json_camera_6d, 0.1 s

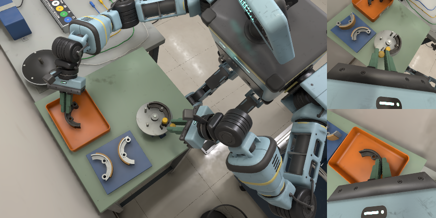R -341 -1 843, -19 89 41, -98 -20 -2, 6. L 30 51 732, -66 3 75, 43 -80 41, 17. Base. Camera 830, 10 -41 -90
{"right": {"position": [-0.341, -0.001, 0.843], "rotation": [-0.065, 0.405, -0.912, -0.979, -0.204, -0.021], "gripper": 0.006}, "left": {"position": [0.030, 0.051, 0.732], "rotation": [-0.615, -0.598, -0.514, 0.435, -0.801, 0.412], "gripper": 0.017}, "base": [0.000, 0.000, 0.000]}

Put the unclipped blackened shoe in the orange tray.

{"right": {"position": [-0.341, 0.000, 0.844], "rotation": [-0.065, 0.405, -0.912, -0.979, -0.204, -0.021], "gripper": 0.000}, "left": {"position": [0.030, 0.051, 0.732], "rotation": [-0.615, -0.598, -0.514, 0.435, -0.801, 0.412], "gripper": 0.000}, "base": [0.000, 0.000, 0.000]}
